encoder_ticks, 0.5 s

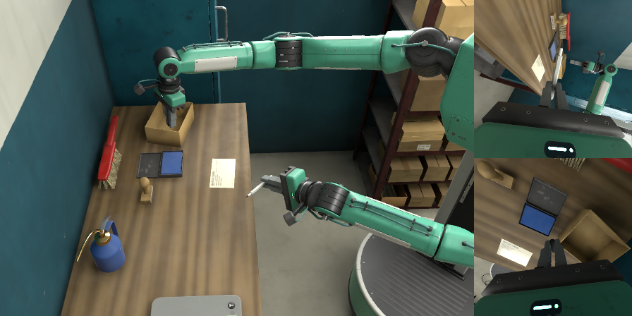R joints 46 68 -25 51 67 -93 -17, 533 -806 131, 8 1 -100, -18 -98 -2, 8. L joints 62 -13 -84 64 89 -21 55, 528 -417 137, 5 -94 -33, -6 -33 94, 8. Torso joints 620. Camera 1201 112 1069, -52 -49 -70, -68 73 -1
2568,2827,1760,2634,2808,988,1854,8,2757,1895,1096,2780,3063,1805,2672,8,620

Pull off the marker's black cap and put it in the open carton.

2515,2868,1772,2569,2798,1065,1808,0,2756,1895,1096,2780,3064,1806,2670,0,620
